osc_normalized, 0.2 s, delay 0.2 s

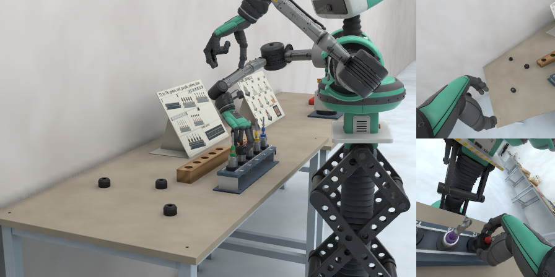R 381 -5 928, 0 -1 -100, -83 56 -1, 34, tips 16 22 124, 24 71 125, 6 72 125, -10 40 60, -21 40 54. L 360 427 1279, 0 0 -100, -100 9 0, 60, tips 15 -9 124, 24 -84 125, 7 -84 125, -10 -41 66, -22 -39 60. Base. Camera 87 2038 1473, 19 -95 -24, -98 -20 0

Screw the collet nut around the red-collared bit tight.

[-0.003, 0.004, 0.005, 0.001, 0.015, -0.321, 0.59, 0.000, 0.000, 0.000, 0.000, 0.000, 0.000, 0.000, 0.000, 0.000, 0.001, 0.004, -0.009, -0.003, 0.006, -0.005, 0.000, 0.000, 0.000, 0.000, 0.000, 0.000, -0.25, 0.000, 0.000, 0.000, 0.000, 0.000, 0.000, 0.000, 0.000, 0.000, 0.000, 0.000, 0.000, 0.000, 0.000, 0.000, 0.000, 0.000, 0.000]
